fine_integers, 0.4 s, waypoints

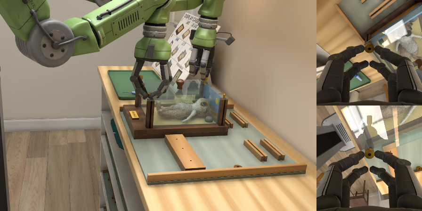R 336 -87 140, -3 -5 -100, 93 -36 0, 19, tips 18 -17 147, 18 19 147, -18 8 144, -18 -10 144. L 544 103 141, -5 3 -100, -59 -81 0, 19, tips 18 18 146, 18 -18 147, -18 -8 144, -18 8 144. Base. Camera 108 -1015 455, 25 91 -34, 97 -24 7
33597,-8735,13989,25693,17551,-792,1944,1801,-1686,14705,1842,1859,14705,-1842,783,14373,-1842,-1023,14389,54373,10281,14141,-29689,9679,844,1919,1828,1758,14646,1842,-1761,14709,-1842,-840,14401,-1842,837,14387,0,0,0

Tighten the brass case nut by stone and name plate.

35110,-8761,14166,16221,26357,-433,2699,1801,-2086,14605,1842,2259,14605,-1842,2021,14591,-1842,-1920,14594,54015,8834,14284,-31198,-3545,824,2745,1828,2164,14653,1842,-2161,14609,-1842,-2035,14629,-1842,2035,14614,12,1,2
